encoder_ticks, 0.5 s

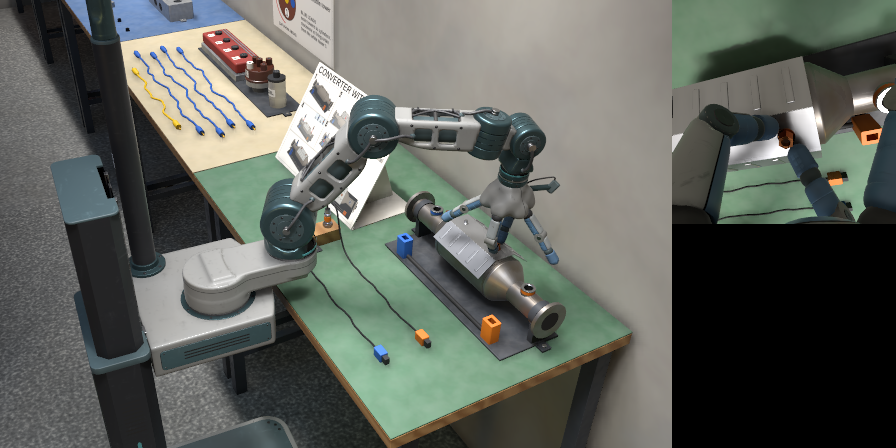R joints 1 26 31 70 -16 81 135, 629 -170 153, -3 6 -100, -82 -57 -1, 20, tips 0 -20 156, 121 0 141, 0 18 156, -121 0 141. Torso joints 578. Base. Camera -210 -1246 1118, 33 75 -57, 92 -40 0
2059,2343,2403,2848,1861,2975,3581,20,0,-20,156,121,0,141,0,18,156,-121,0,141,578,0,0,2048

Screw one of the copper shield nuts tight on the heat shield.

2120,2214,2341,2940,2042,2912,2769,25,0,-21,158,124,0,138,0,24,159,-124,0,138,578,0,0,2048
